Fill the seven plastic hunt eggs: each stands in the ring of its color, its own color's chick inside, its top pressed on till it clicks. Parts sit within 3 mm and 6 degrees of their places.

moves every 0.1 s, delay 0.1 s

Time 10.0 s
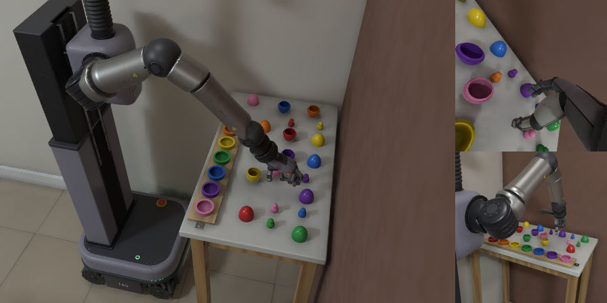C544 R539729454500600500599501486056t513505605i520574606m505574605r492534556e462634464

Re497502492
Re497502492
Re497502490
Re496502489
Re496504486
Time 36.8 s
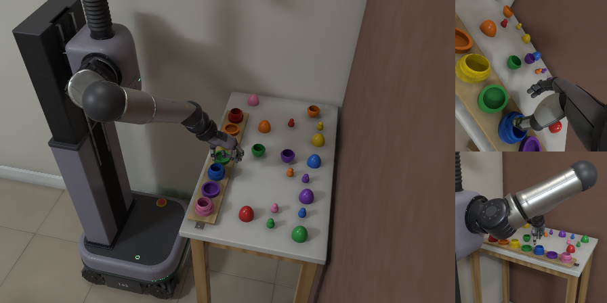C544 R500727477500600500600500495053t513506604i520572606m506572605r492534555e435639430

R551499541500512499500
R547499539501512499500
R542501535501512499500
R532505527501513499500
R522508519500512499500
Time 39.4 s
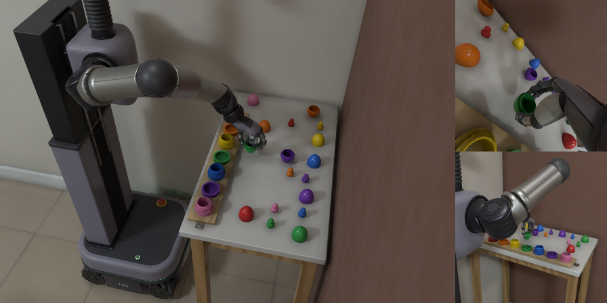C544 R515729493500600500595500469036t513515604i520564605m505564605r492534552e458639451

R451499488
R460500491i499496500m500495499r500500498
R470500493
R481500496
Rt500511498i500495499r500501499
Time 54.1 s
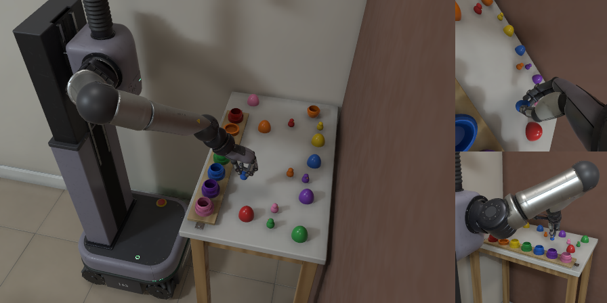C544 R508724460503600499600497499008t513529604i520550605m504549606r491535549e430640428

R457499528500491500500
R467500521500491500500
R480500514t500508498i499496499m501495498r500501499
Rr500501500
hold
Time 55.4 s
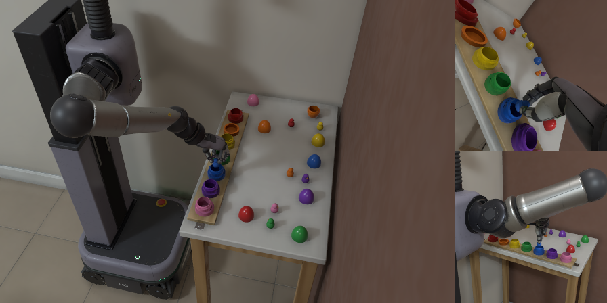C544 R491724471504600499599496511009t512528605i519550605m506550606r491537547e419643423

hold
R499507501
R499513500
R500516500
R500513500t500507498i500497499m499496499
R500508501t500502500i500499500m500499500
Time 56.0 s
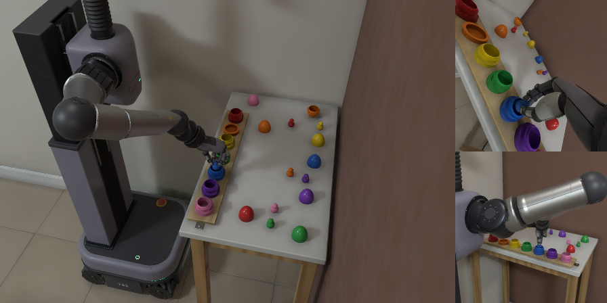C544 R491727471504600499599496511009t512528605i519550605m506550606r491537547e420645423

Rt500499500i500501500m500501500
Rt500498500i500502500m500502500
Rt500497500i500504500m500503500
Rm500503500
Rt500498500i500502500r500499501
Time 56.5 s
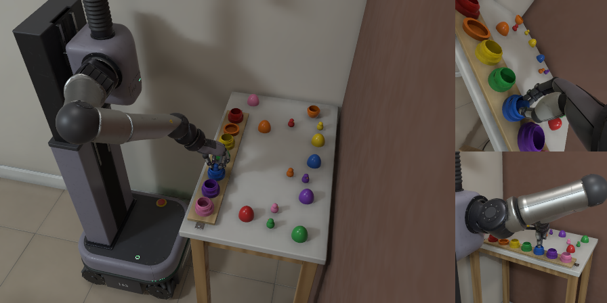C544 R491729471504600499599496511013t512526605i520552606m505552606r491537547e421647422

Rm500502500r500499502
Rm500502500
Rt501498500
hold
hold
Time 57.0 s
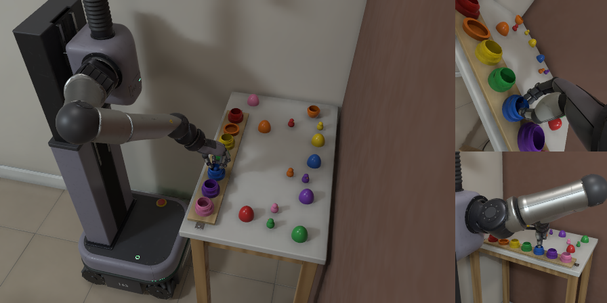C544 R491729471504600499599496511017t512525605i520554606m506554606r491536549e421647422

Rt500498500
hold
hold
hold
hold
Rm500500499
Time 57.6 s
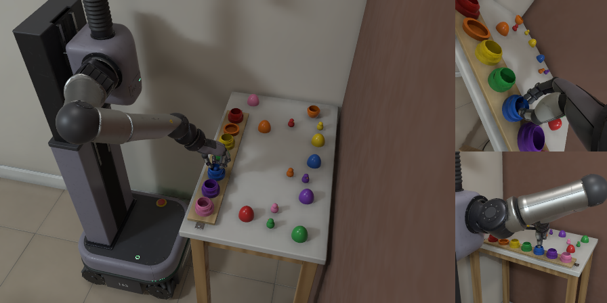C544 R491729471504600499599496511017t513524604i520554606m506555606r491536549e421647422

R503495501
R508488501
R521485499500501501500t500496500i500503500m500503500r500499502
R540488498500503501500t500498500r500499504
R556493498500505501500t500499500i500502500r500499504
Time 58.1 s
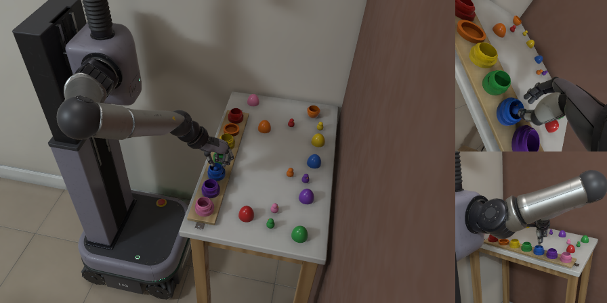C544 R494727470504600499599496511021t512522605i520555606m506556605r491535550e422644423

R566497498500506501500r500499504
R570498499500506500500
R570499499500506500500m500499500r500500502
R570498499500507500500
R570499498501507500500r500500501
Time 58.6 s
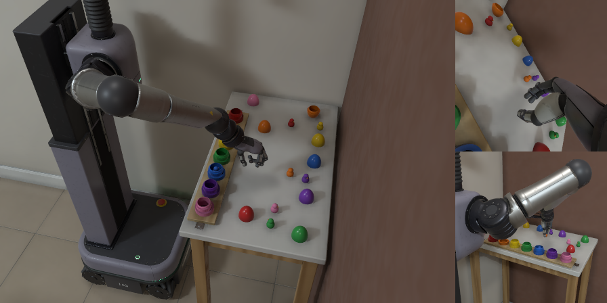C544 R519726469502600499600498503023t512522605i520557606m506557605r491534555e441639434

R571498499501507500500
R571498498500507500500
R567499498500507500500
R561501498500507500500
R549506499500507500500
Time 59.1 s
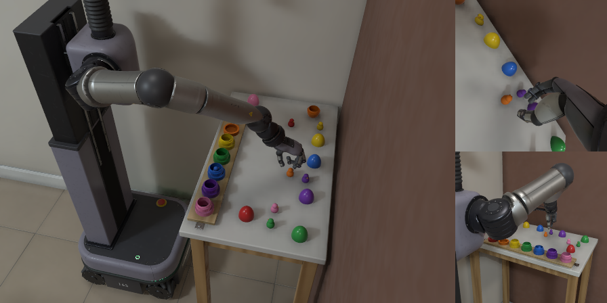C544 R547726468500600500600500493022t512522605i520557606m506556605r491534555e459644448

R534511499500507500500
R520512499
R509509499
R503504500500502499500
hold
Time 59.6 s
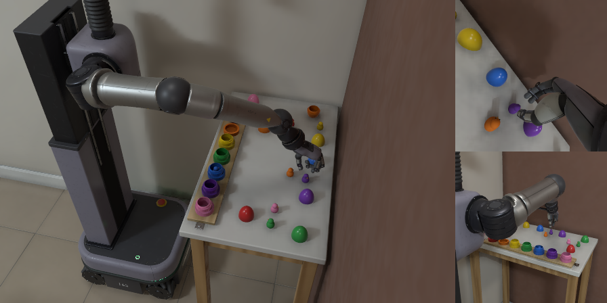C544 R558729467500600500599500487022t512522605i520557606m506556605r491534555e468655456

hold
hold
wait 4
R498498501
hold
hold
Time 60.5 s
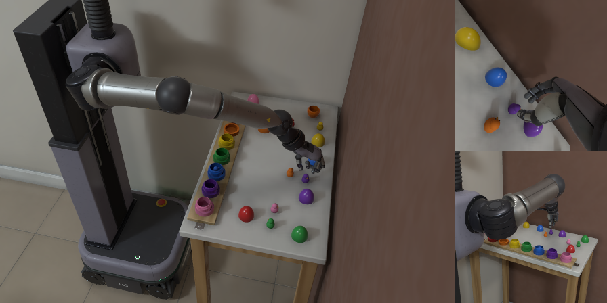C544 R558730467500600500599500486022t512522605i520557606m506556605r491534555e468655456

hold
hold
R500510501
R500519501
R500523501
R500519501t500505500i500495500m500496500
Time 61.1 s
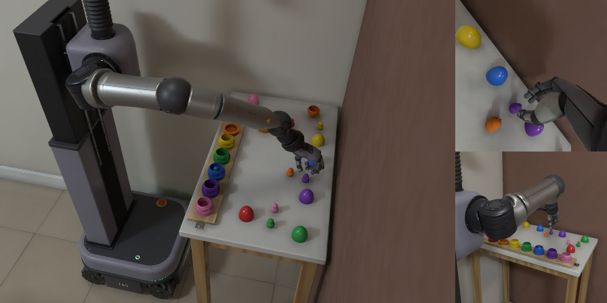C544 R558732467500600500599500486022t512522605i520557606m506556605r491534555e468656456

R499512500i500494500m500495500e502510499
Rt500505500i500494500
R499502500t500505500i500494500m500495500
R499498501t500505500i500494500m500495500
R498486501t500500499i500497500m500497500
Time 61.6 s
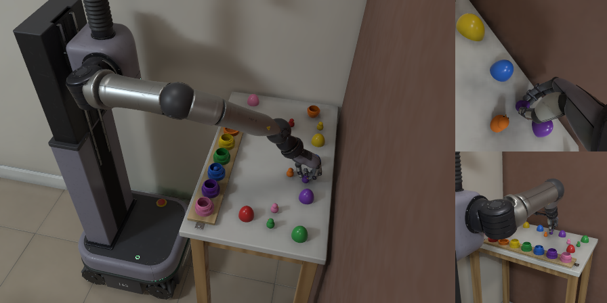C544 R558737467500600500599500486012t513527605i520550606m506551605r491534555e469659457

R493473501t500505498i499497499m500499499
R478463497t501510497i499496498m499498498r500500498
R459461494t502514496i499495498m499496498
R442471490499500499500i499495498r500500497e462446475
R430483488i499493498m500495498e457452473
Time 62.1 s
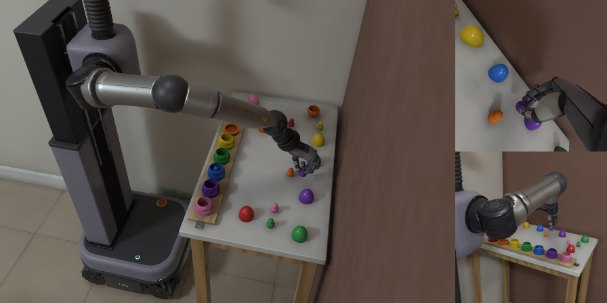C544 R553728466501600500599499486009t512528604i520549606m505550605r491534554e465650453

R424494487t501511497r500500498e453462470
R422499488500500500500r500500498e449474465
R421500488
R422500489500500500500i498493497r500500498
R422500488
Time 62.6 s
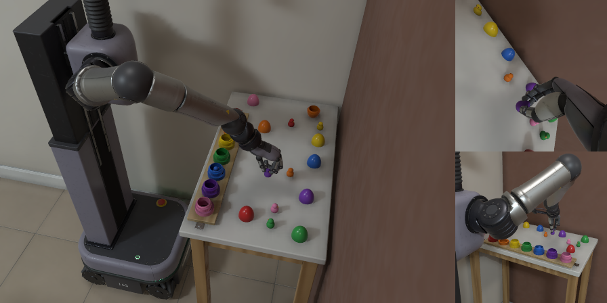C544 R526724460502600499599498486008t512529604i521548606m505550605r491534551e446635441

R424500489499500500500r500501498
R429500490499500499500
R437500492
R449500495r500501498
R461500497
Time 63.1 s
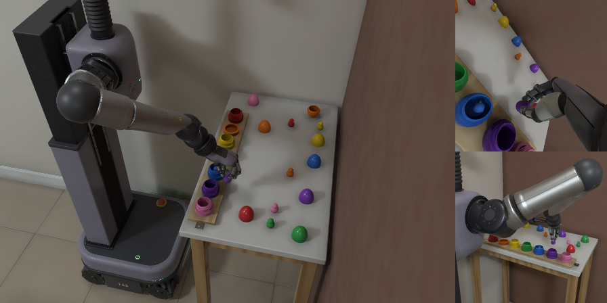C544 R497724455504600498599496485008t512528604i520548605m505550605r491535549e420637426

R476501499
hold
Rt502508498i499496499m500496499r500501500
R499500500
Ri499495498m500496498
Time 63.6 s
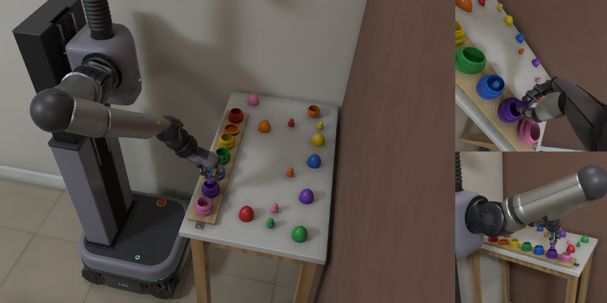C544 R487724455504600498599496486008t512528605i520548606m505550605r491536547e410640424

hold
R500500501
R500506501
R500513501501500500500
R500515501
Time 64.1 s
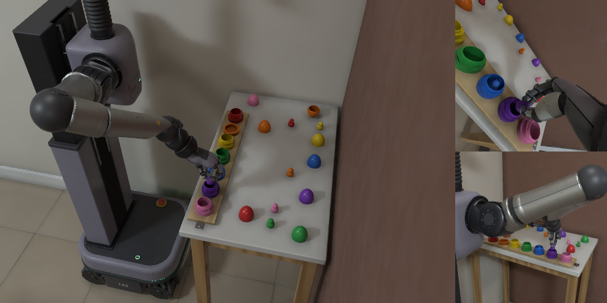C544 R487725454504600498599496486008t512528605i521548605m505550605r491536547e410640424

R500513501t501507498i499496499m500497499
R500508501t500502500i500499500m500499500
Rt500499500i500501500m500501500
Rt500498500i500502500m500502500
Rt500497500i500503500m500504500
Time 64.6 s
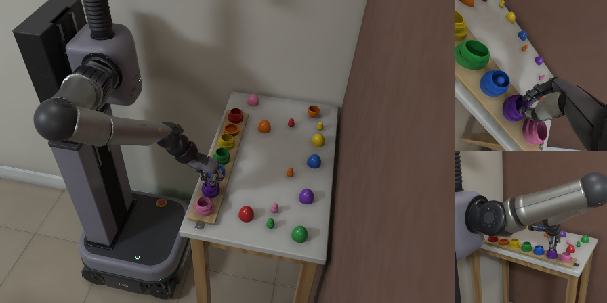C544 R487729454504600499599496486010t512527605i521549606m505550605r491536547e411644422

Ri500503500
Rt500498500m500502500
Rm500499500
hold
Ri500501500m500499500r500499503
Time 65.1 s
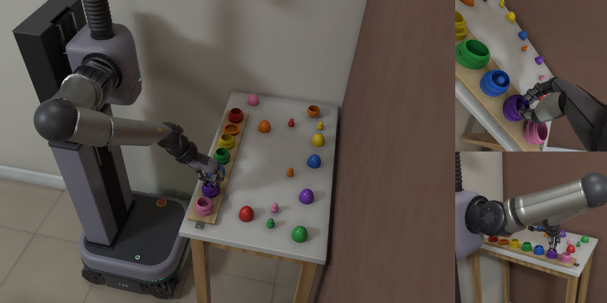C544 R487729454504600499599496486016t512524605i521552606m505554605r491536547e411645422

Rt500501500i499501500r500499504
Rm500501500r500499504
Rr500499504
Rr500499504
hold
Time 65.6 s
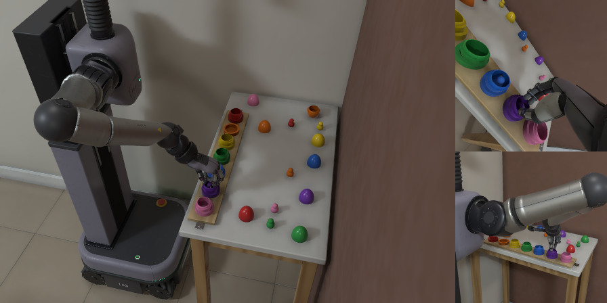C544 R487729454504600499599496486016t512525605i520553606m505553605r491535552e411645422

Rr500499502
hold
hold
R501500501
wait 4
R505488499
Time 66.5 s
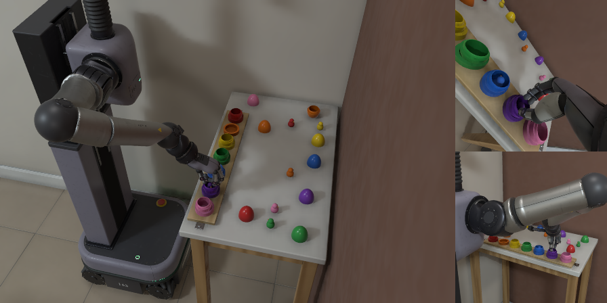C544 R487729454504600499599496485016t512525605i520553606m505554605r492534555e411645422

R513479497t500497500i500503500m500503500
R532478490500504500500e521474514
R550485484500508500500e540478517
R563493479500511501500
R570498478501512501500
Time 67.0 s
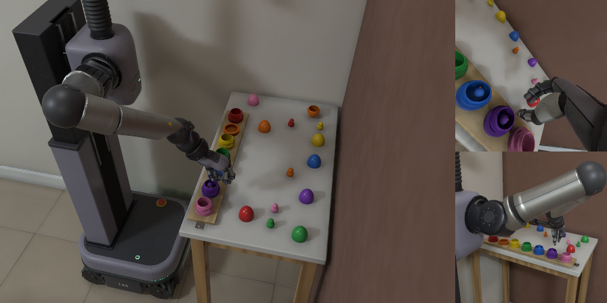C544 R496724450503600499598497481022t512522605i520556606m505556605r492534555e416638425

R572499479501512501500
R572500479501512500500
R566503481500512500500
R558508483500513500500
R542514488501513500500
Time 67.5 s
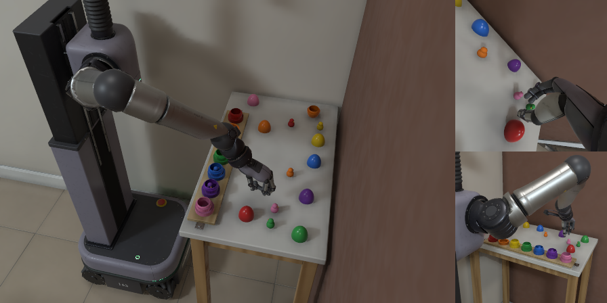C544 R524724442501600499594499465022t512522605i520556606m505557605r492534555e440636435

R527517492501512500500
R513514496500509500500
hold
R502502500
hold
